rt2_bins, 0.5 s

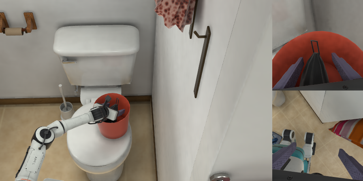R 260 -216 534, 0 0 -100, 0 -100 0, 128. L 755 466 139, 68 21 -70, 30 -95 0, 85. Camera 10 -395 1755, 45 42 -79, 69 -73 0

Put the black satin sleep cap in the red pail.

0 128 128 128 128 128 128 0 120 125 147 128 128 128 87
